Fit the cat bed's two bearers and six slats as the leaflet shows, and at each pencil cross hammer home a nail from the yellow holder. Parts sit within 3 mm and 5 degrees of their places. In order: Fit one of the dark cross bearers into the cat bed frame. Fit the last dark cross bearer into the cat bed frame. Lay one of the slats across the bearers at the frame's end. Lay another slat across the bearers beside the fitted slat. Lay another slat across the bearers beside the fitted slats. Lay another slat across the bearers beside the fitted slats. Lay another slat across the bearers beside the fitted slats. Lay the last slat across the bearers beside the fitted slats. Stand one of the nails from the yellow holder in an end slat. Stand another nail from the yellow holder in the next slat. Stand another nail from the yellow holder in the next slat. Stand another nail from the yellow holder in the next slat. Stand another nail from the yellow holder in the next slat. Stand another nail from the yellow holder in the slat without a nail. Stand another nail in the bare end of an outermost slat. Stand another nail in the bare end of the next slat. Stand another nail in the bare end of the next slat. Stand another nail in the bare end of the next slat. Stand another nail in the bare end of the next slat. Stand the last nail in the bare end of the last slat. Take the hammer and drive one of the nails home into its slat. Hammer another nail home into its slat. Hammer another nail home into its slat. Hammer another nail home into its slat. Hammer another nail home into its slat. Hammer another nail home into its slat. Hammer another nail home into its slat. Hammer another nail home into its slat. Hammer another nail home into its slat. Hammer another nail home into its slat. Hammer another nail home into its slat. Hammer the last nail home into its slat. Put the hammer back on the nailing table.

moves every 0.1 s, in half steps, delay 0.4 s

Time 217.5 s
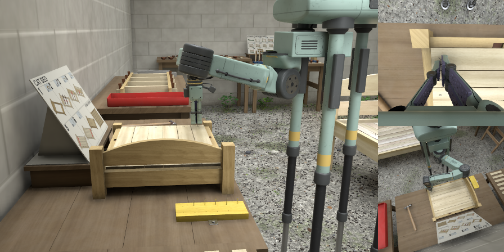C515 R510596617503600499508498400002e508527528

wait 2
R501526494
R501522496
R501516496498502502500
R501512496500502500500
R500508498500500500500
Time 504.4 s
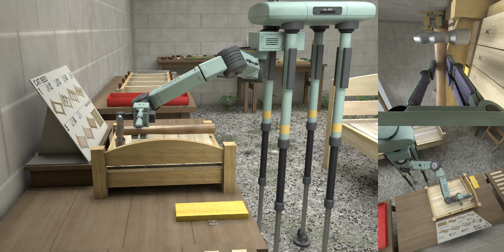C515 R466576518507513401496599513023e544531589

R596492558548484528500e611480500
R594492558549484526500e613490504
R594494560549482526500e612502508
R578496559545482525500e594510509
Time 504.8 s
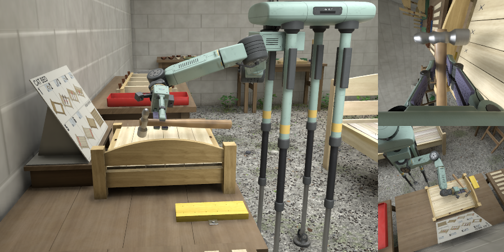C515 R484573529510543410478589540023e564522586

R561498562541478525500e576516508
R535500558533468523500e538516502
R518506553526458524500e512516498
R504506549521452522500e495516493
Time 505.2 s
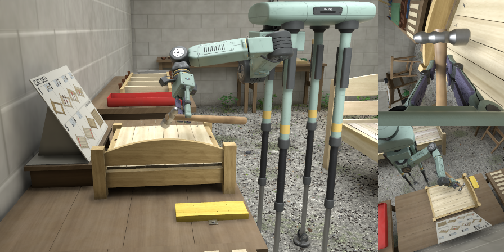C515 R503572541508572431457565563023e588520587

R498508552521450522500e491516493
R492506553519452521500e491516493
R489508557519452523500e493514495
R489508557519452521500e495514495
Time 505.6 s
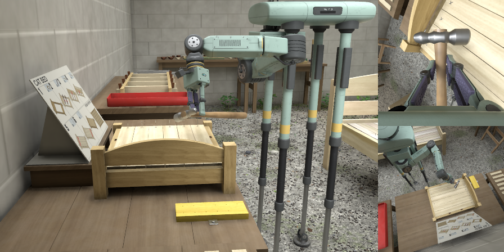C515 R511572553506587451434540564023e598523588

R491506555521452522500e499516496
R489506555521454524500e509522495
R492508553519454523500e511520498
R492518547517460519500e511522498
